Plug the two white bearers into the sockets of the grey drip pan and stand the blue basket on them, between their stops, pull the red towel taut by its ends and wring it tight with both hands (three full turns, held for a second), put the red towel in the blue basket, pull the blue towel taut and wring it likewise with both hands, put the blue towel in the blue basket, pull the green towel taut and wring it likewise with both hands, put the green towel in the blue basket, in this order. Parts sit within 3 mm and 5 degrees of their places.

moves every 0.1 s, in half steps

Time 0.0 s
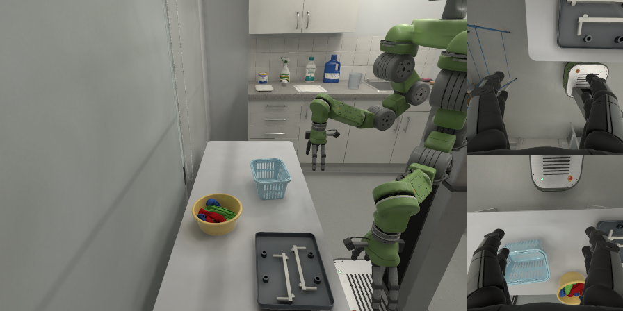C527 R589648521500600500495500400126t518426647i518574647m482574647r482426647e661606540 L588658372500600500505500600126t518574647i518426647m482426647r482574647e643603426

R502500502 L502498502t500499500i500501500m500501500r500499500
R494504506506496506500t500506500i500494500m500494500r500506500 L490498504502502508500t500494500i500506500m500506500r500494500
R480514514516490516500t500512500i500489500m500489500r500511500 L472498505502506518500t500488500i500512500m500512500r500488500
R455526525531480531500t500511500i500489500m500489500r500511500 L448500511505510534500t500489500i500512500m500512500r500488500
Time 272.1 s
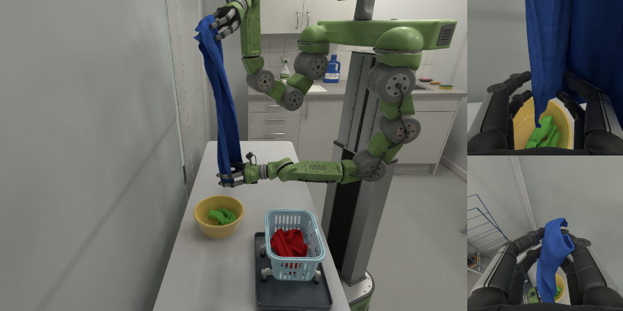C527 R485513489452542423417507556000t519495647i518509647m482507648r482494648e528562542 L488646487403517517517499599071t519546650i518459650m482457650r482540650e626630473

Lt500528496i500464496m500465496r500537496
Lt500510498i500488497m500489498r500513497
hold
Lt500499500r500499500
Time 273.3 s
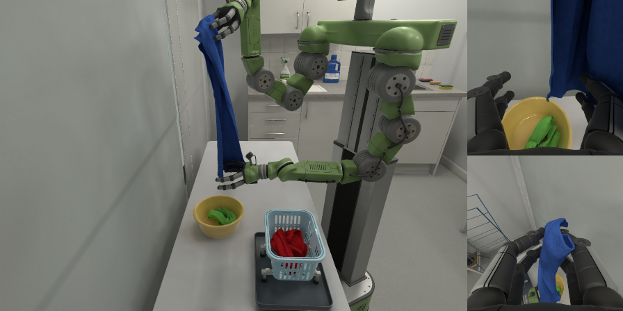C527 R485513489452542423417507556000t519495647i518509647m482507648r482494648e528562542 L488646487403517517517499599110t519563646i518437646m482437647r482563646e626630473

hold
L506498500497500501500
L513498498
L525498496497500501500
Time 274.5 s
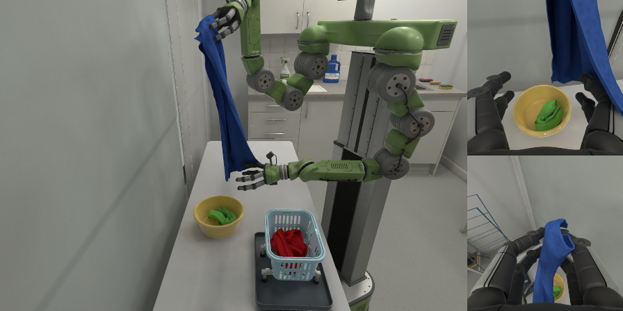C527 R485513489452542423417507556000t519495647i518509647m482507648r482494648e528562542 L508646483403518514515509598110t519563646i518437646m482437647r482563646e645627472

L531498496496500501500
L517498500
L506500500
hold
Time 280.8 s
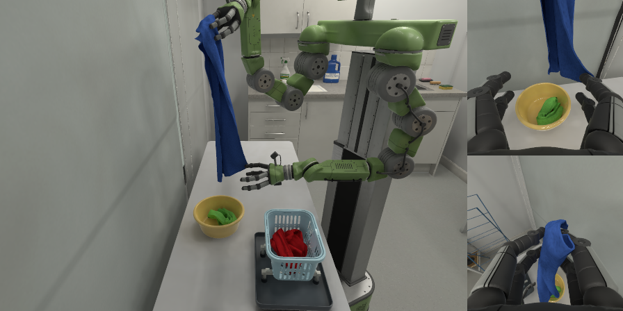C527 R485513489452542423417507556000t519495647i518509647m482508648r482493648e528562542 L511646483403518514516510598110t519563646i518437646m482437647r482563646e649626472

hold
hold
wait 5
L511506498501498498500
L520512492499496496500
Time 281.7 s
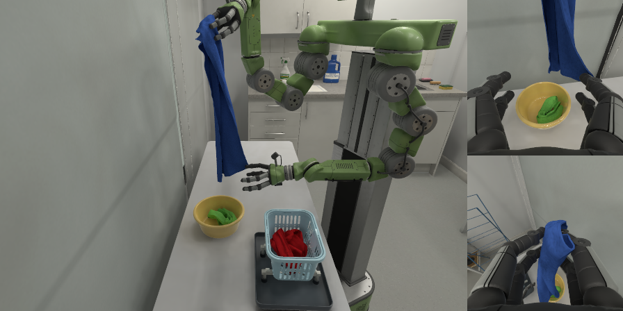C527 R485513489452542423417507556000t520495647i518509647m482508648r482493648e528562542 L512647482403519513515510598110t519563646i518437646m482437647r482563646e650626472

L525514489
L525512489499498496500
L523514489501496496500
L520512490501496496500
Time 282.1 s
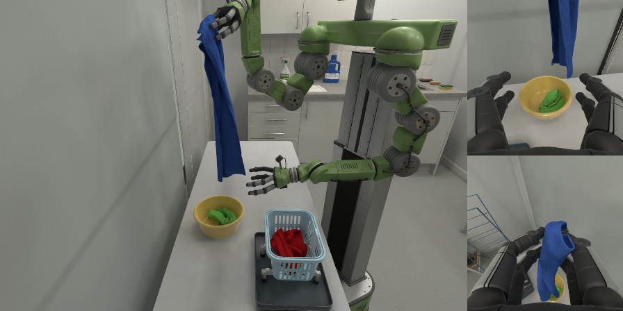C527 R485513489452542423417507556000t520495647i518509647m482508648r482493648e528562542 L517650480403522510513509599110t519563646i518437646m482437647r482563646e654624473

L515510494
hold
hold
hold
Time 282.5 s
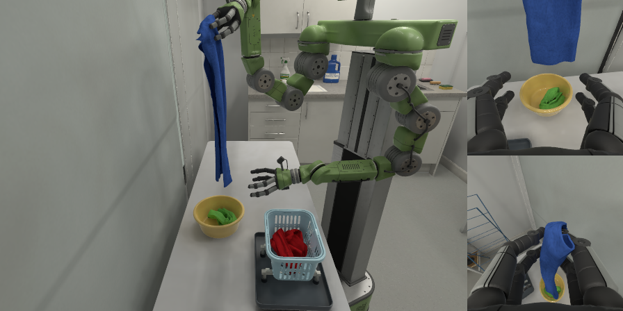C527 R485513489451542423417507556000t519495647i518509647m482508648r482493648e528562542 L518651479403523510512509599110t519563646i518437646m482437647r482563646e655624473

L502498501
hold
hold
hold
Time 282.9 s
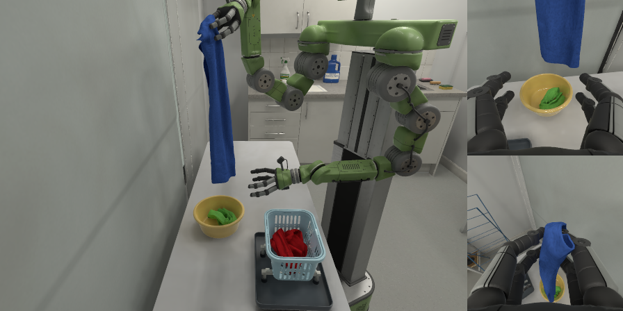C527 R485513489451542423417507556000t519495647i518509647m482508648r482493648e528562542 L518651479403523510512509599110t519563646i518437646m482437647r482563646e655624473

hold
hold
hold
hold
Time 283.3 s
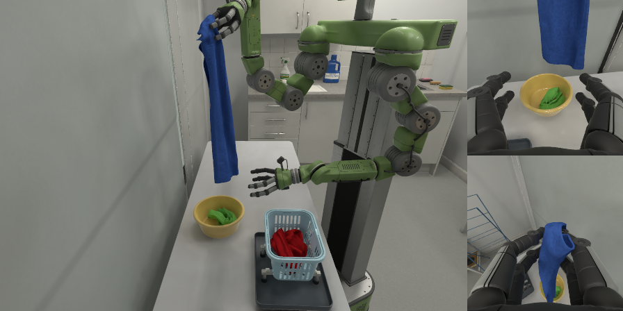C527 R485513489452542423417507556000t519495647i518509647m482508648r482493648e528562542 L518651479403523510512509599110t519563646i518437646m482437647r482563646e655624473

hold
hold
hold
hold
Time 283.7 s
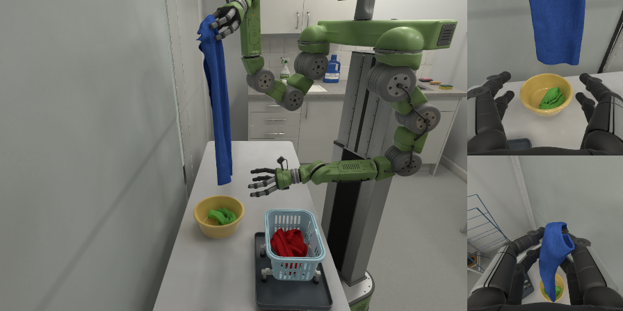C527 R485513489451542423417507556000t519495647i518509647m482508648r482493648e528562542 L518651479403523510512509599110t519563646i518437646m482437647r482563646e655624473

hold
hold
hold
hold
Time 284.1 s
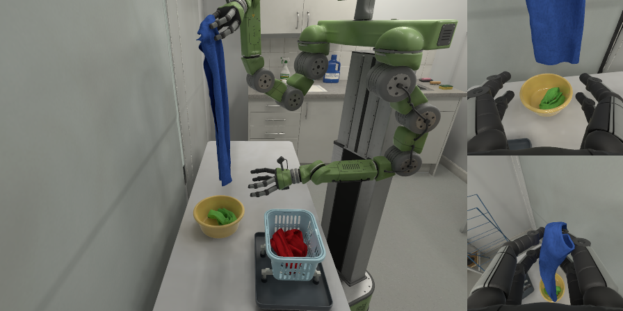C527 R485513489451542423417507556000t519495647i518509647m482508648r482493648e528562542 L518651479403523510512509599110t519563646i518437646m482437647r482563646e655624473

hold
hold
hold
hold
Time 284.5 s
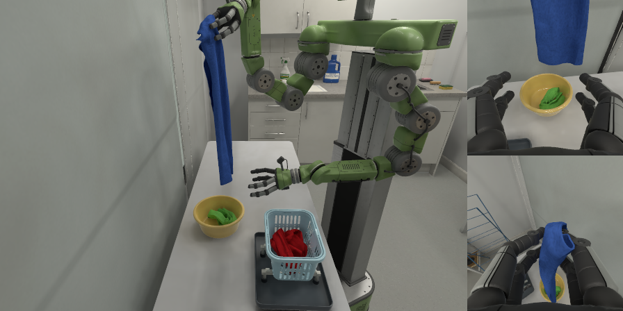C527 R485513489451542423417507556000t519495647i518509647m482508648r482493648e528562542 L518651479403523510512509599110t519563646i518437646m482437647r482563646e655624473

hold
hold
hold
hold
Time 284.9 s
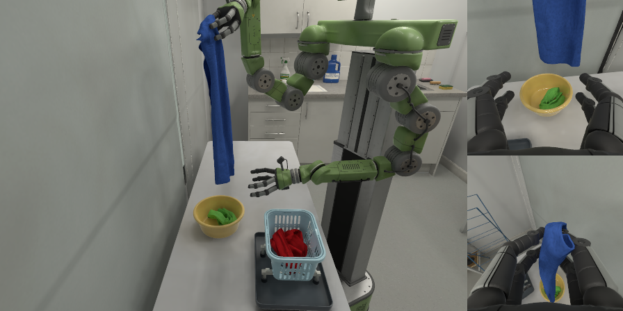C527 R485513489452542423417507556000t519495647i518509647m482508648r482493648e528562542 L518651479403523510512509599110t519563646i518437646m482437647r482563646e655624473

hold
hold
hold
hold
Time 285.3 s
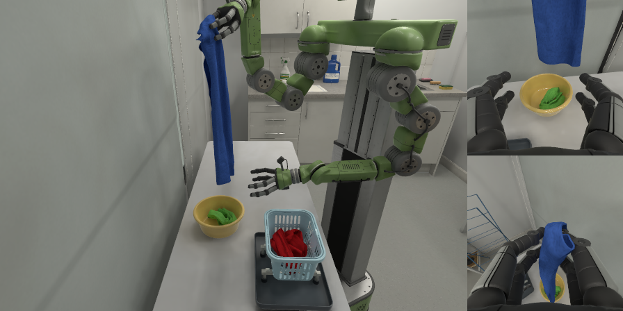C527 R485513489451542423417507556000t519495647i518509647m482508648r482493648e528562542 L518651479403523510512509599110t519563646i518437646m482437647r482563646e655624473

hold
hold
hold
hold
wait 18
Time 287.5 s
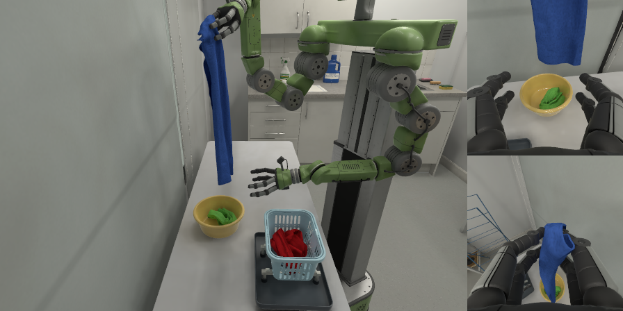C527 R485513489451542423417507556000t519495648i518509647m482508648r482493648e528562542 L518651479403523510512509599110t519563646i518437646m482437647r482563646e655624473

hold
hold
hold
hold
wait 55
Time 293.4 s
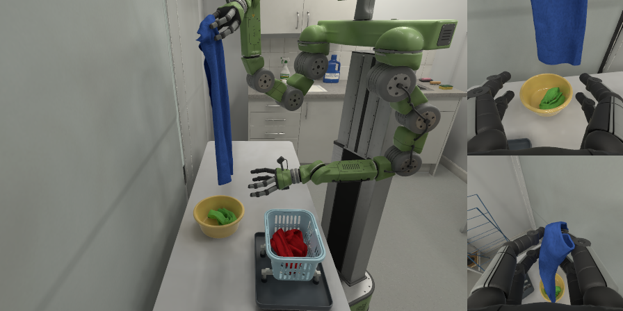C527 R485513489451542423417507556000t520495648i518508647m482508648r482493648e528562542 L518651479403523510512509599110t519563646i518437646m482437647r482563646e655624473

hold
hold
hold
hold
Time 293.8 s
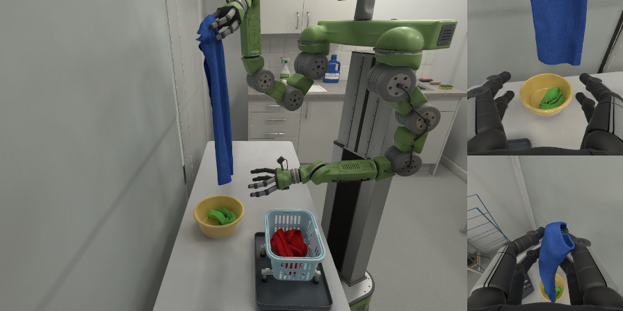C527 R485513489451542423417507556000t520495648i518508647m482508648r482493648e528562542 L518651479403523510512509599110t519563646i518437646m482437647r482563646e655624473

hold
hold
hold
hold
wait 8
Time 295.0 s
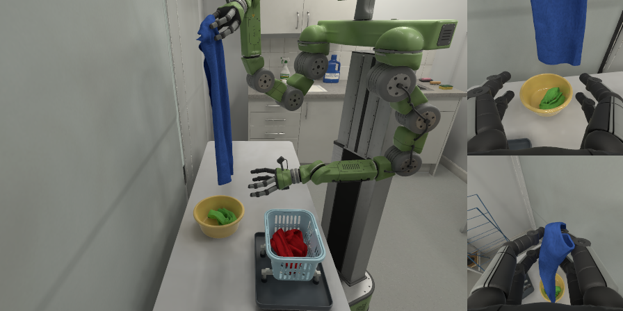C527 R485513489451542423417507556000t520495648i518508647m482508648r482493648e528562542 L518651479403523510512509599110t519563646i518437646m482437647r482563646e655624473

hold
hold
hold
hold
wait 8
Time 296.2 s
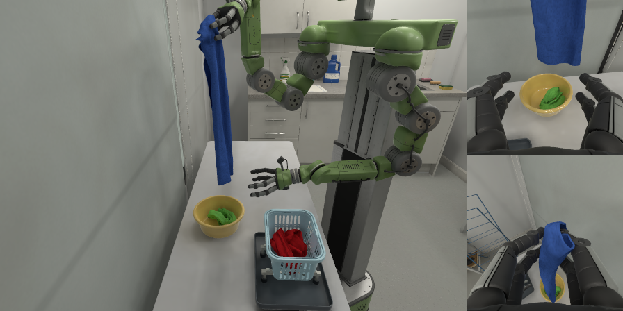C527 R485513489451542423417507556000t519494648i518508647m482508648r482493648e528562542 L518651479403523510512509599110t519563646i518437646m482437647r482563646e655624473

hold
hold
hold
hold
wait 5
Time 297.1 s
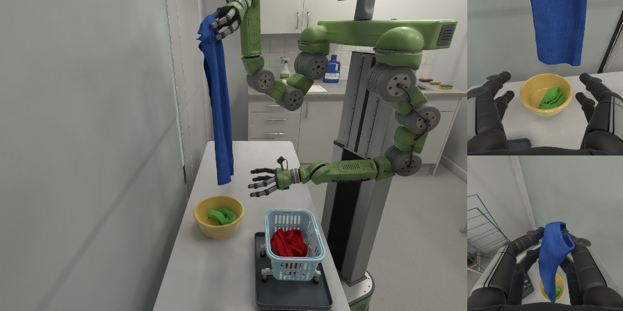C527 R485513489451542423417507556000t520494648i518509647m482508648r482493648e528562542 L518651479403523510512509599110t519563646i518437646m482437647r482563646e655624473

hold
hold
hold
hold
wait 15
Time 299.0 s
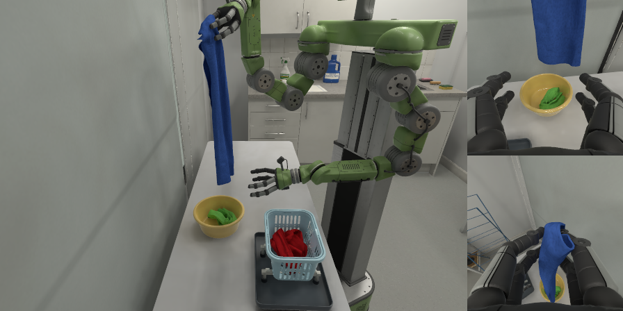C527 R485513489451542423417507556000t520494648i518509647m482508648r482493648e528562542 L518651479403523510512509599110t519563646i518437646m482437647r482563646e655624473

hold
hold
hold
hold
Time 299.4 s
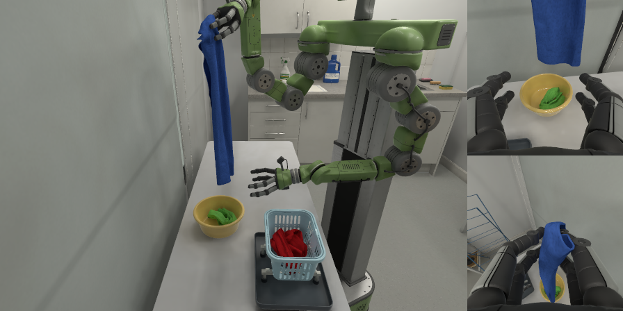C527 R485513489451542423417507556000t520494648i518509647m482508648r482493648e528562542 L518651479403523510512509599110t519563646i518437646m482437647r482563646e655624473

hold
hold
hold
hold
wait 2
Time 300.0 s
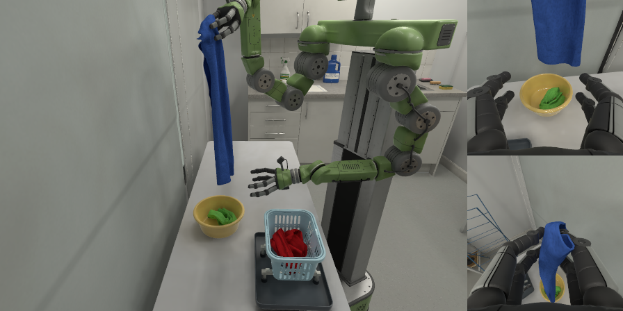C527 R485513489451542423417507556000t520494648i518509647m482507648r482493648e528562542 L518651479403523510512509599110t519563646i518437646m482437647r482563646e655624473

hold
hold
hold
hold
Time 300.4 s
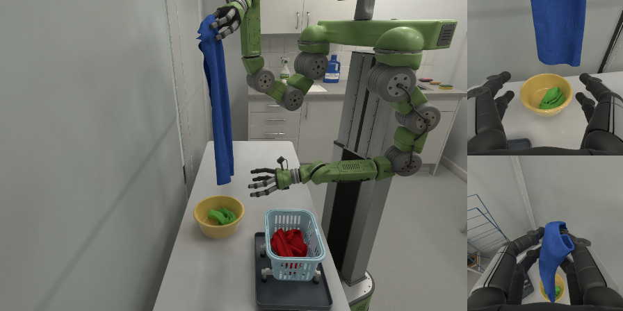C527 R485513489452542423417507556000t520494648i518509647m482507648r482493649e528562542 L518651479403523510512509599110t519563646i518437646m482437647r482563646e655624473

hold
hold
hold
hold
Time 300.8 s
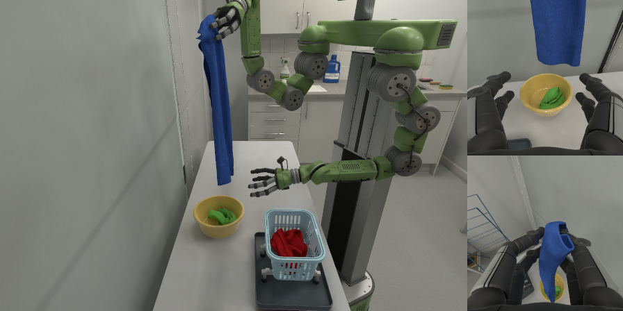C527 R485513489451542423417507556000t520494648i518509647m482507648r482493649e528562542 L518651479403523510512509599110t519563646i518437646m482437647r482563646e655624473

hold
hold
hold
hold
